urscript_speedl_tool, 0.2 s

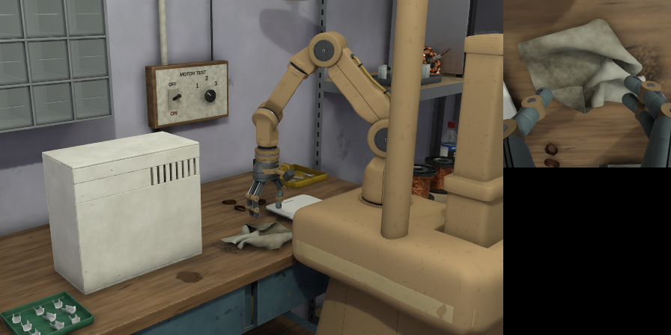R 38 487 1294, 0 100 0, -75 0 -67, 65, tips 0 -40 122, 10 40 123, -10 40 123. Camera 578, 0 28 96, 100 0 0

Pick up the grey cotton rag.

speedl(in_tool([-0.057, 0.005, 0.139, 0.00, 0.00, 0.00]), a=5)
rq_move(122)
set_thumb([0.000, 0.009, 0.000])
set_index([0.000, -0.017, 0.000])
set_middle([0.000, -0.017, 0.000])
